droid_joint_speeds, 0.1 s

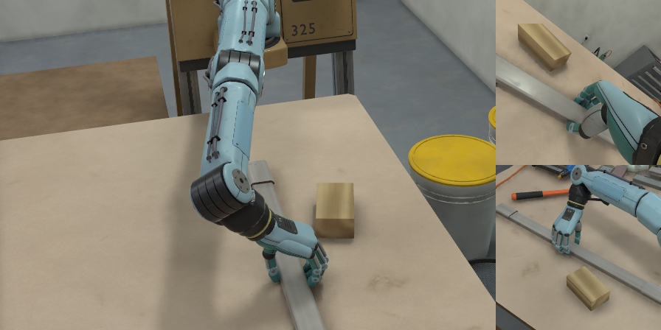R joints 12 85 -11 13 47 96 -103, 984 -131 16, -8 1 -100, 0 100 1, 40, tips 15 18 125, 21 73 125, 4 73 125, -12 72 122, -28 69 109. Torso joints 575. Camera 2052 -356 906, -84 13 -52, 18 98 -6

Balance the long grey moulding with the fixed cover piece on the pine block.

[0.00, 0.02, 0.00, -0.04, 0.00, 0.03, 0.01, 0.78, 0.011, 0.101, -0.052, -0.009, -0.057, -0.023, -0.002, -0.034, -0.014, 0.000, -0.020, -0.002, -0.001, -0.027, 0.000, 0.000]
